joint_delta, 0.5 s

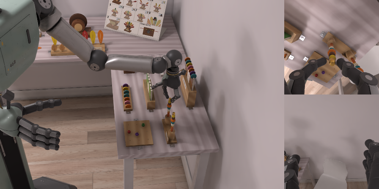R joints -25 60 69 141 -56 4 -172, 477 -345 651, 89 43 -18, 44 -90 2, 126, tips 0 -75 145, 23 74 147, 0 74 147, -23 74 147. L joints 37 10 2 62 37 -102 102, 639 389 187, 0 -1 -100, 84 -54 1, 19, tips 0 19 145, 23 -102 129, 0 -18 146, -23 -102 129. Torso joints 925. Base. Camera 899 -936 1334, -22 73 -64, 95 31 3

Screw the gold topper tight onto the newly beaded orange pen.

R500501500500500500501500 L543503444427714500894497t500497500i500501500m500502500r500501500 B500500500
